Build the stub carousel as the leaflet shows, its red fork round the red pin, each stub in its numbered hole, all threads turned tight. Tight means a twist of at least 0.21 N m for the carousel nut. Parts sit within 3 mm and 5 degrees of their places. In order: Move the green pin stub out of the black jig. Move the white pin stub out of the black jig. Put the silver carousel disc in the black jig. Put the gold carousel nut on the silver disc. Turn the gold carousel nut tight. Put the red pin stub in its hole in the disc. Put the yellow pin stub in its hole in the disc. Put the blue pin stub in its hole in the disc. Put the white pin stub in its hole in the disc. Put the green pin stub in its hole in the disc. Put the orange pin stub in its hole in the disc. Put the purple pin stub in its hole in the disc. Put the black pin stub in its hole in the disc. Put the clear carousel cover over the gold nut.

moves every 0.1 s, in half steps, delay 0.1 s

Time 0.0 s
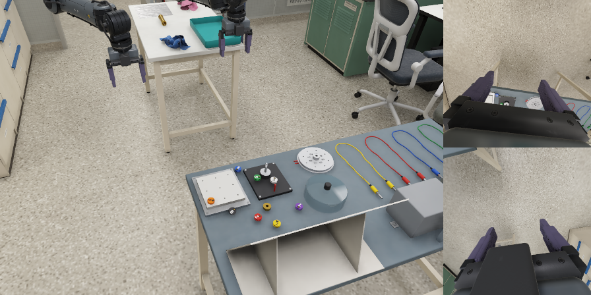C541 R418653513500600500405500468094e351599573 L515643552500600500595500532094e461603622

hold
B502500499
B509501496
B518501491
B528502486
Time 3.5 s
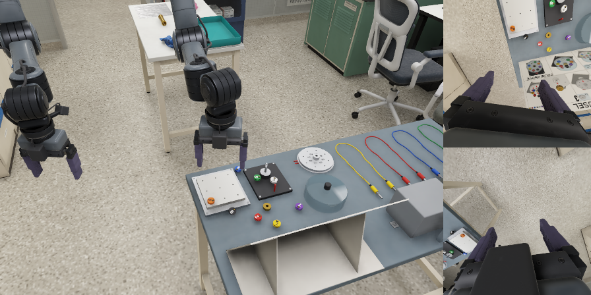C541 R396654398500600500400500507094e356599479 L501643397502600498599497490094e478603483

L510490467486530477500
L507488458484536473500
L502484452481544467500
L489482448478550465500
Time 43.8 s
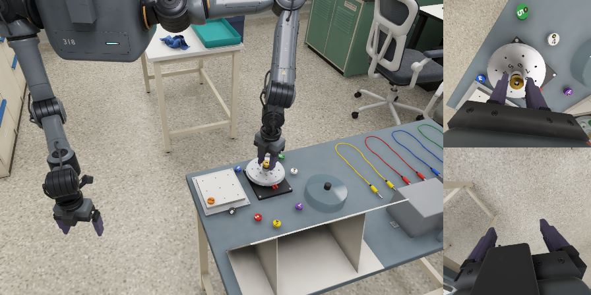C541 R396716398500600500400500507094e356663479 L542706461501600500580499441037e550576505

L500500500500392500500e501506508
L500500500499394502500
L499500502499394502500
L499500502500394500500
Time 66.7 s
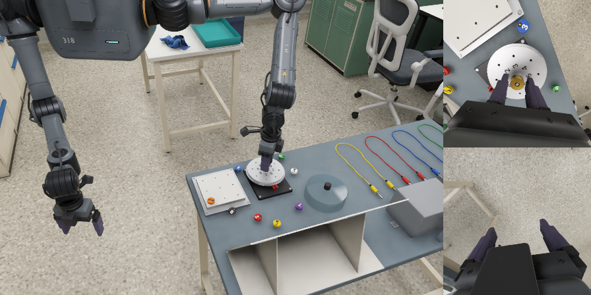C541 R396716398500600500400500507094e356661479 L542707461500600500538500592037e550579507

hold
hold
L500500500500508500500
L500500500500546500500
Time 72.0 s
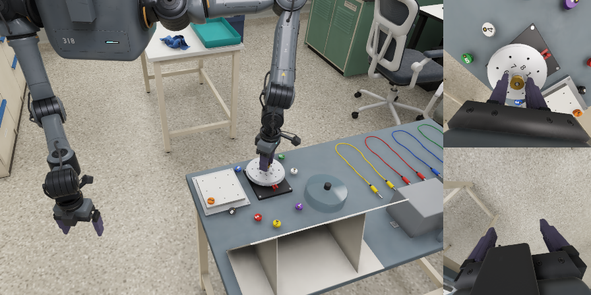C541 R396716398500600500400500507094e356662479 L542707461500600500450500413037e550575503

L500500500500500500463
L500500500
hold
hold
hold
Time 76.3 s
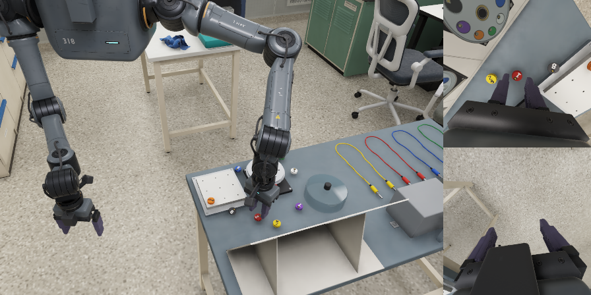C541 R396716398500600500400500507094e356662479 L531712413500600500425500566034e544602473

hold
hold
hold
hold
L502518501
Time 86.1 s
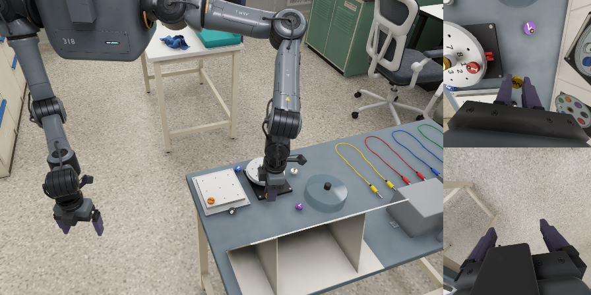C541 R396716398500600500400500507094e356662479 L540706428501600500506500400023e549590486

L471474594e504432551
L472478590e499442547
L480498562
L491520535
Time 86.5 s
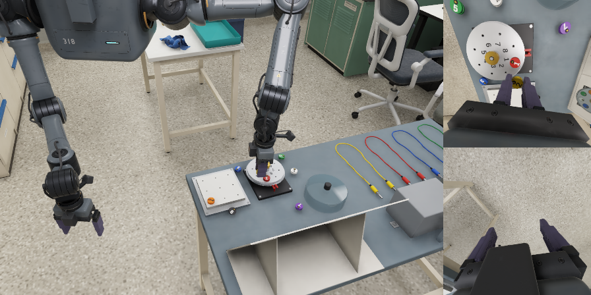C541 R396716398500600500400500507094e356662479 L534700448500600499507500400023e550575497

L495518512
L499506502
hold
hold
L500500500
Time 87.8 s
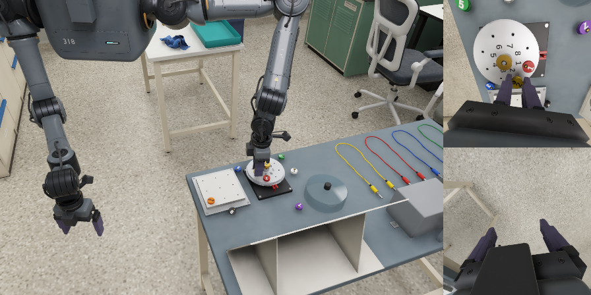C541 R396716398500600500400500507094e356662479 L533707453500600499507499400023e550577496

L500516500
L501514498
hold
L502502501
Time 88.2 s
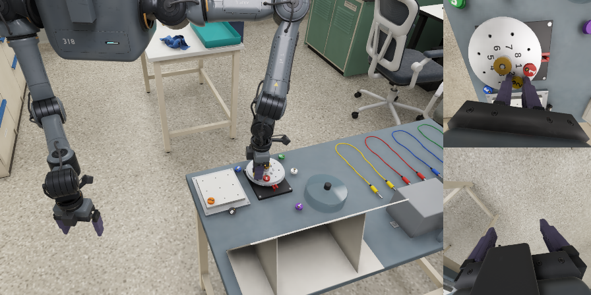C541 R396716398500600500400500507094e356662479 L533711453500600499507499400023e550580494

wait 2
L502500501501500498511
hold
L502500501500500500500
hold
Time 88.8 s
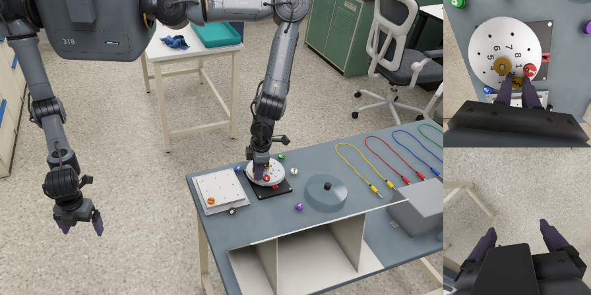C541 R396716398500600500400500507094e356662479 L534711453500600500507500400028e550580494

hold
hold
L497486500500498500500
L495460503
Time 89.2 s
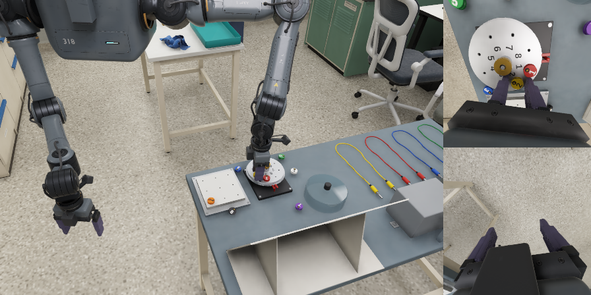C541 R396716398500600500400500507094e356662479 L534710453500600499507499400034e550580494

L479456519500492500500
L452478546500482500500
L434504564500474500500
L432520566502474501500
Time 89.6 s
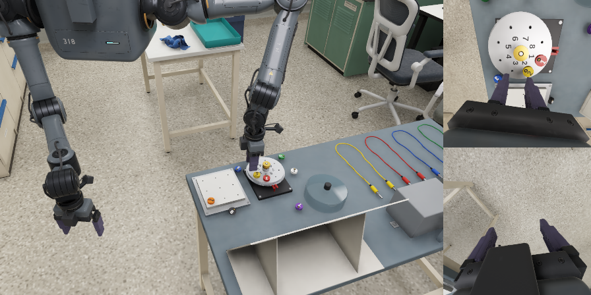C541 R396716398500600500400500507094e356662479 L526704460500600499517499402034e550574498

L448532551502478501500
L474540527500486500500
L491534511500492500500
L500516503
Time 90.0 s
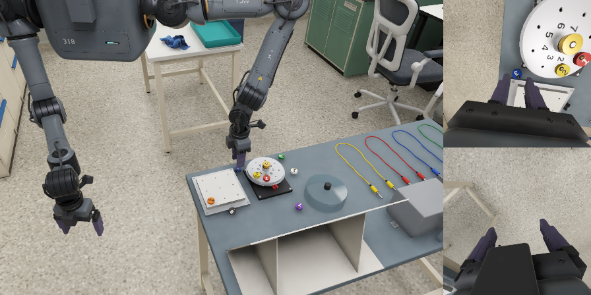C541 R396716398500600500400500507094e356662479 L517711469500600500531500405034e550578496

L500504500
hold
hold
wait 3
L501514498500498500500
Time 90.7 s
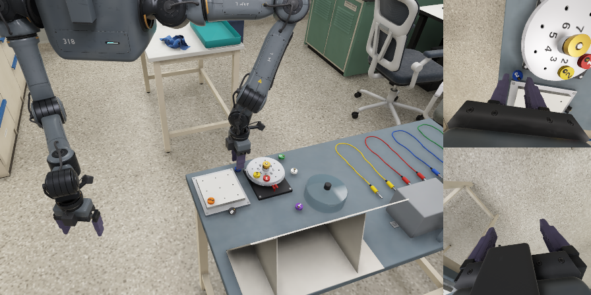C541 R396716398500600500400500507094e356662479 L517712469500600500532500405034e550579495

L504528498500494500500
L501528498
L500520500500498500500
L500516500
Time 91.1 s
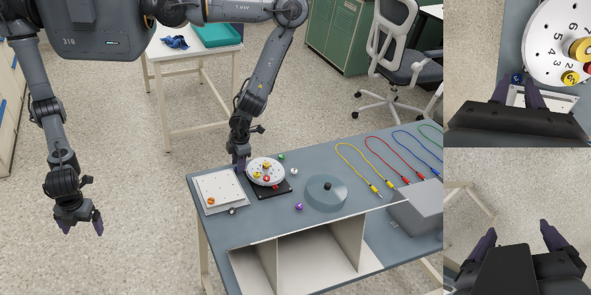C541 R396716398500600500400500507094e356662479 L518717469500600500534500406034e550583494

L500514500500500500466
L500508500
L499504502
hold
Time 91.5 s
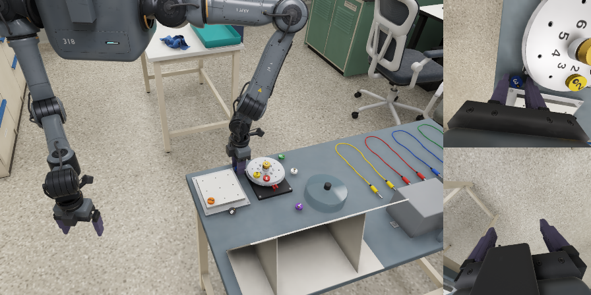C541 R396716398500600500400500507094e356662479 L518720469500600500535500406034e550585493

hold
hold
L502496501
L502478501500504500500
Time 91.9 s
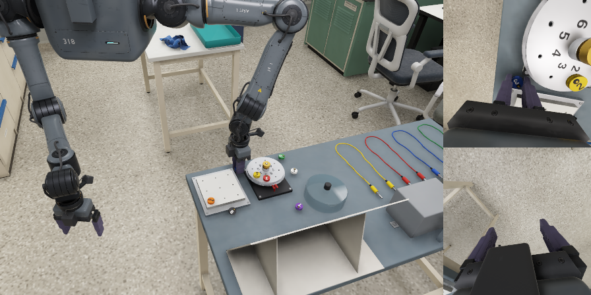C541 R396716398500600500400500507094e356662479 L517720469500600500535500406024e550585493

L503458497500512500500
L511454494500532500500
L516458490500552500500
L519462487500562500500
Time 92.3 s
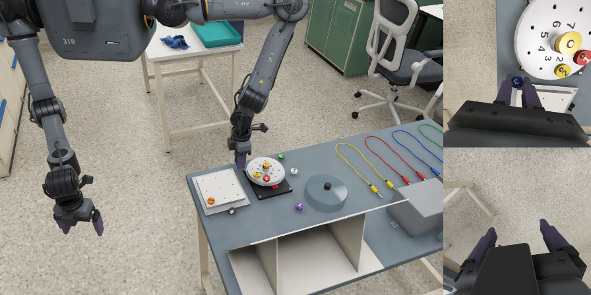C541 R396716398500600500400500507094e356662479 L519711469500600500517500402023e550579495

L526466485500564500500
L528468482500562500500e497478519
L530470484500562500500e497478519
L529472485500562500500
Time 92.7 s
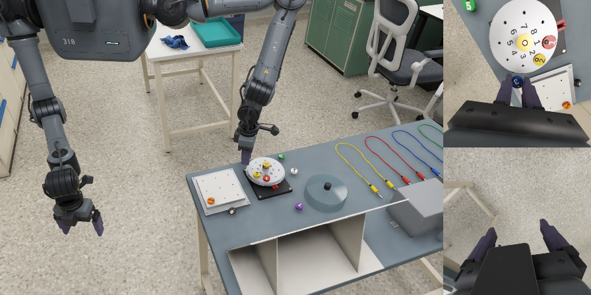C541 R396716398500600500400500507094e356662479 L525704465500600500469500405023e550572499

L526476485500558500500
L519496487500542500500
L511516494500524500500
L501516498
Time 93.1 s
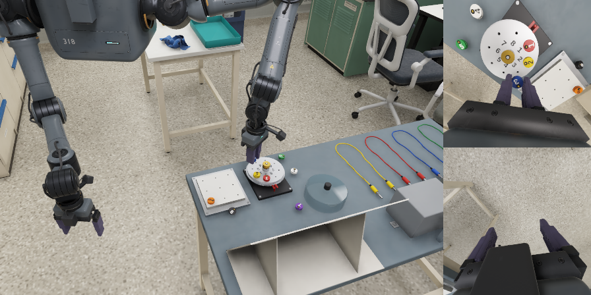C541 R396716398500600500400500507094e356662479 L530701462500600500437500423023e549569500

hold
L500500500500500500500
L500500500
hold
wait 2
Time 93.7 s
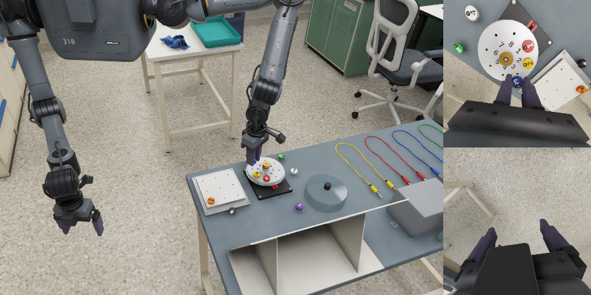C541 R396716398500600500400500507094e356662479 L530702462500600500435500424023e549570499

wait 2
L501520498
L503536497
L503532497
L501522498
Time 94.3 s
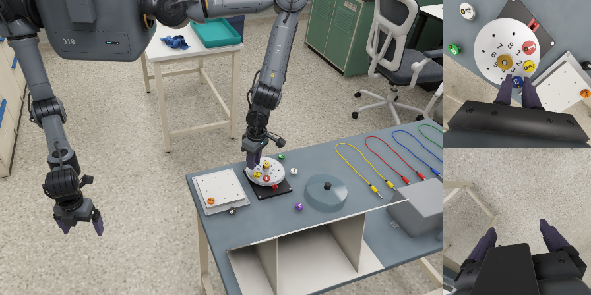C541 R396716398500600500400500507094e356662479 L530707462500600500435500424023e550574498

L502516501
L500514500
hold
hold
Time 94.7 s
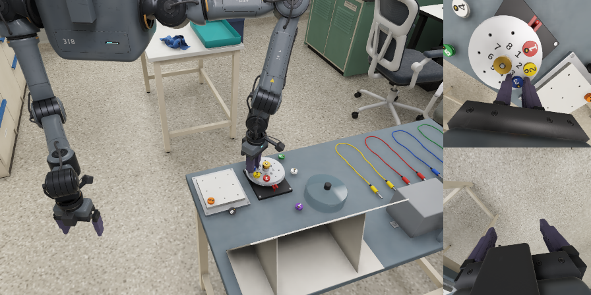C541 R396716398500600500400500507094e356662479 L530711462500600500435500424024e550577496

hold
hold
L501502498500500500510
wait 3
L500500500
hold
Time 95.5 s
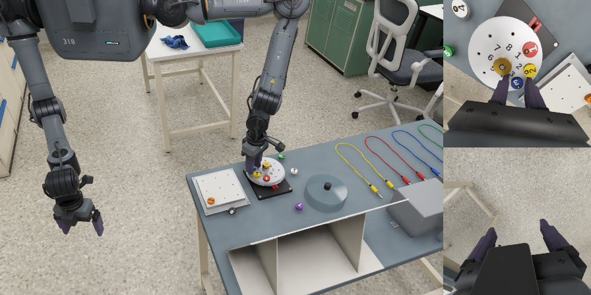C541 R396716398500600500400500507094e356662479 L530711461500600500435500424033e550577496

L500486500
L502460501500502500500
L519442503500510500500
L544440507500522500500
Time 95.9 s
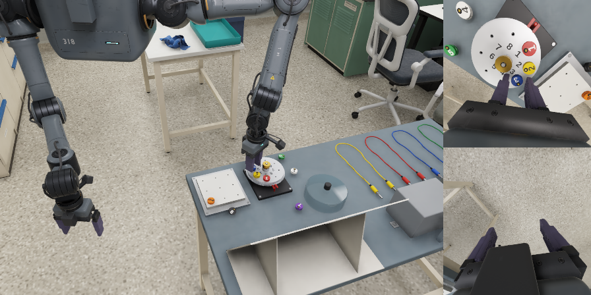C541 R396716398500600500400500507094e356662479 L530707462500600500434500425033e550574497

L570458508500530500500
L589492511500532500500
L595516513500532500500
L597524513500532500500
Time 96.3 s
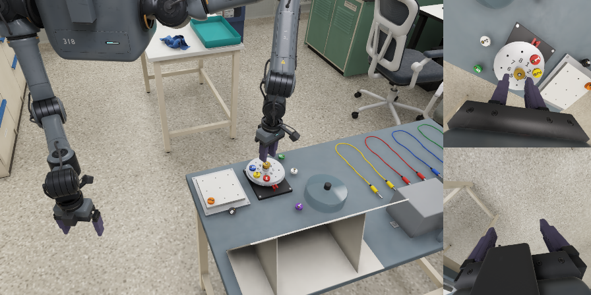C541 R396716398500600500400500507094e356662479 L545699463500600500420500440033e548564501

L593528512500532500500
L587536512500530500500
L566542509501526498500
L531544503500516497500
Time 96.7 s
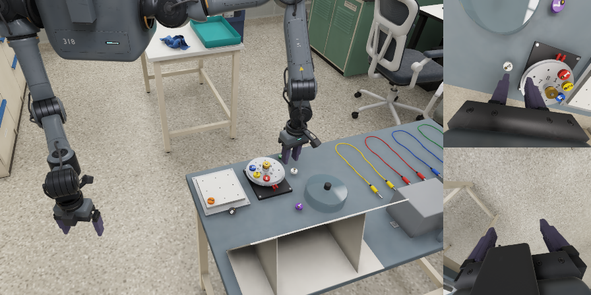C541 R396716398500600500400500507094e356662479 L565705466499600500408499461033e549569498

L508536499498508499500
hold
L502502501
hold
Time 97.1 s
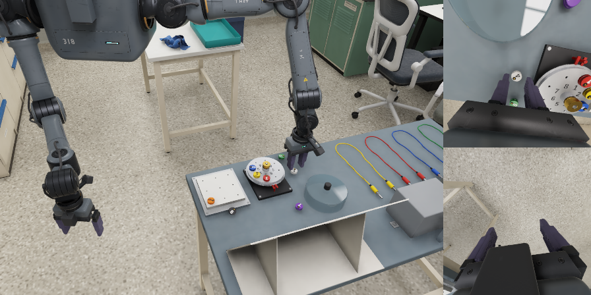C541 R396716398500600500400500507094e356662479 L570712466500600500405500469033e550575496

hold
hold
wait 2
L500518500
L500536500
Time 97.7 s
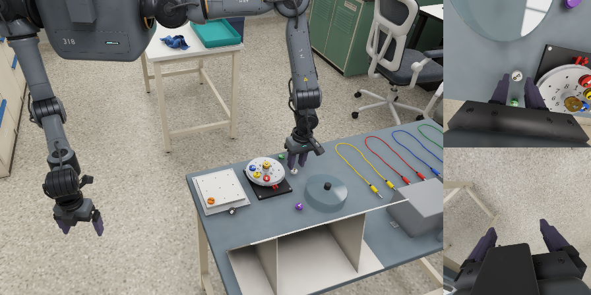C541 R396716398500600500400500507094e356662479 L570712466500600500405500468033e550575496

L499536502
L500526500
L500514500
hold
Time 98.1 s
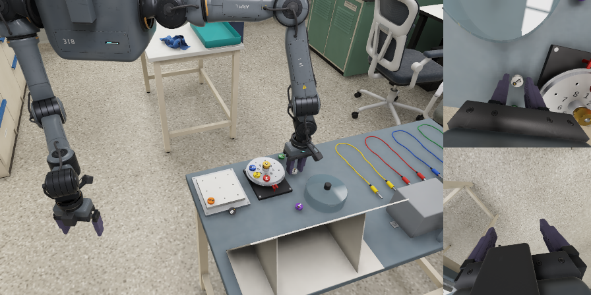C541 R396716398500600500400500507094e356662479 L570719467500600500405500468033e550581494

hold
L501498498500500500466
hold
hold
hold
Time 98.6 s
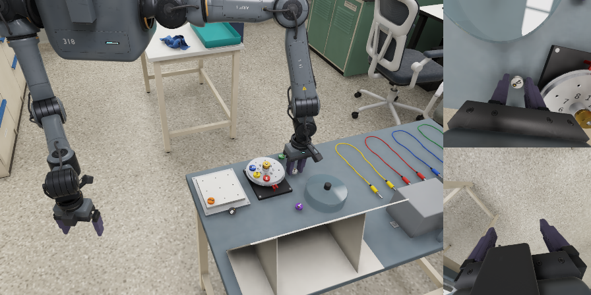C541 R396716398500600500400500507094e356662479 L570720467500600500405500468033e550582494

hold
hold
L500496500
L499478502
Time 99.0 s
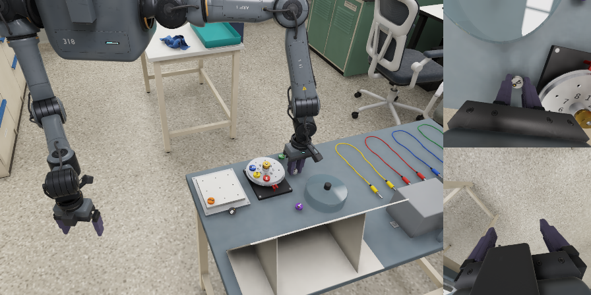C541 R396716398500600500400500507094e356662479 L570720466500600500405500468024e550582494

L494454500500502500500
L480436501500508500500e496442526
L462430504500514500500e494438529
L438444507502514501500e492446525
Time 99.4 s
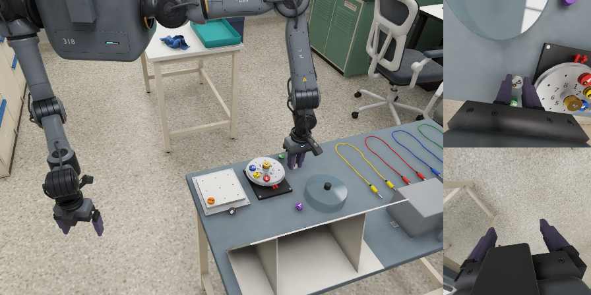C541 R396716398500600500400500507094e356662479 L568710467501600500404500471024e550573497

L421464509502514501500
L411478508502516501500
L410484509502516501500
L411486511500514500500
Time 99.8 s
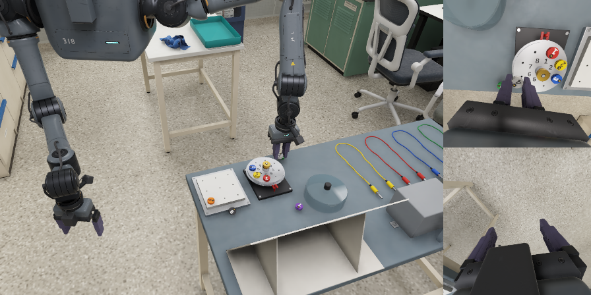C541 R396716398500600500400500507094e356662479 L552701468500600500402500482023e548563501

L420492510499512502500
L447508507499510502500
L475524502500506500500
L490520499
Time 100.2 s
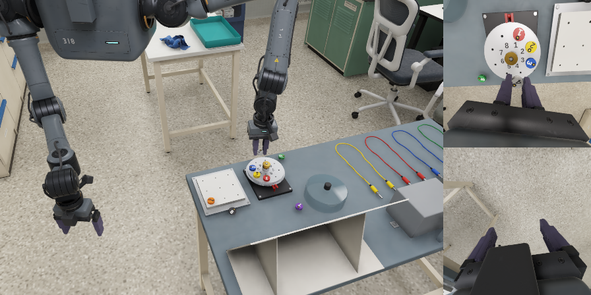C541 R396716398500600500400500507094e356662479 L535700471500600500400500492023e548562501

hold
hold
hold
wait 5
L500518497
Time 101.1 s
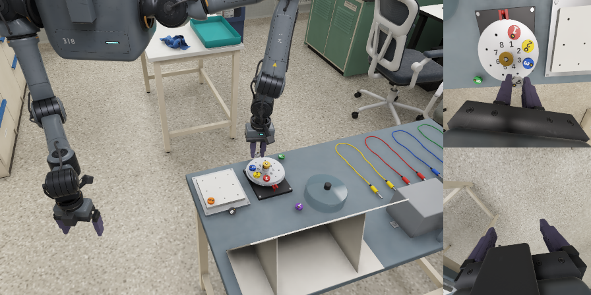C541 R396716398500600500400500507094e356662479 L534703470500600500400500493023e548565500

L500536494
L498532496
L500522500
L502516501
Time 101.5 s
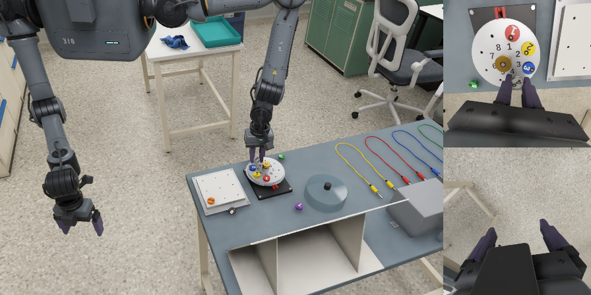C541 R396716398500600500400500507094e356662479 L534708470500600500400500493023e549570498

L500514500
L500508500499500502500
hold
L500502500
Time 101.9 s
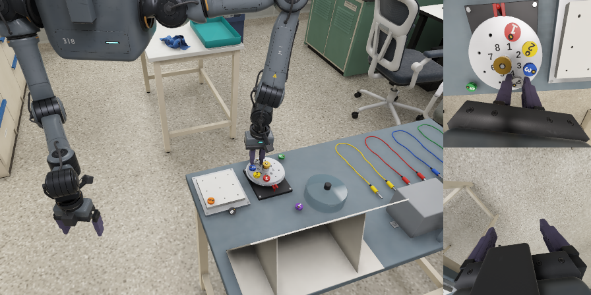C541 R396716398500600500400500507094e356662479 L534711470499600500400499492023e550572497

hold
L500502500500500500511
hold
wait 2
L500496500
